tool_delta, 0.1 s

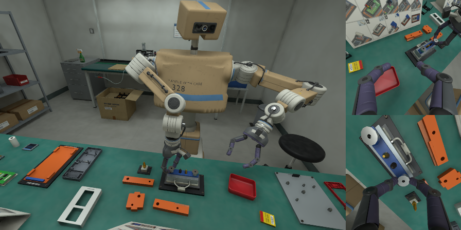R 9 552 474, 0 100 0, -70 0 -72, 21, tips 0 -19 145, 0 19 146. L 275 469 457, -60 70 -38, -71 -26 66, 58, tips 0 38 146, 0 -37 147. Base. Camera 641, 1 51 86, 100 -3 0

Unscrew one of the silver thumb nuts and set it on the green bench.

R499500498500500501485t500508497i500488496 L500500500500500500501t500500500i500500500
